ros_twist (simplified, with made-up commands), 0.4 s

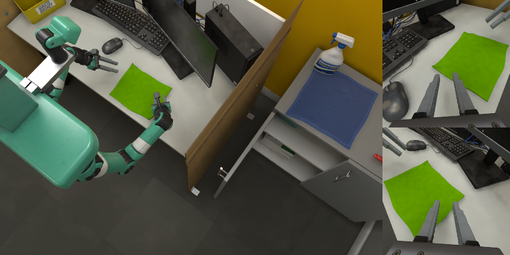R 430 -134 819, 48 53 -70, 74 -67 0, 30. L 429 136 819, 48 -53 -69, -74 -67 0, 30. Base. Camera 25 -615 2313, 24 18 -95, 60 -80 0

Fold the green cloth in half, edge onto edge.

right_twist: {linear: {x: -0.141, y: -0.108, z: 0.076}, angular: {x: -0.11, y: 0.09, z: 0.13}}
right_gripper: {position: 0.030}
left_twist: {linear: {x: -0.141, y: 0.108, z: 0.078}, angular: {x: 0.11, y: 0.08, z: -0.13}}
left_gripper: {position: 0.030}
cmd_vel: {linear: {x: 0.000, y: 0.000}, angular: {z: 0.000}}
